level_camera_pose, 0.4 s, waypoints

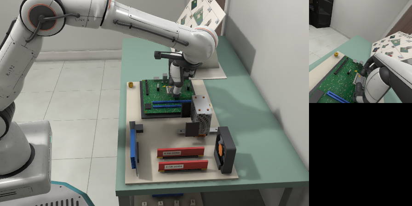R 67 614 939, -12 99 4, -7 -5 100, 17, tips 25 39 154, 25 91 157, 9 64 89, -14 61 80, -31 59 73. Base. Camera 644, 0 58 81, 100 0 0
R517653485488599504493495600017t500500500i500500500m500500500r500500500l500500500 B500500500

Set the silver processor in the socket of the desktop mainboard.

R516654485488599505494495600001t500506498i501495497r499500500l501499501 B500500501
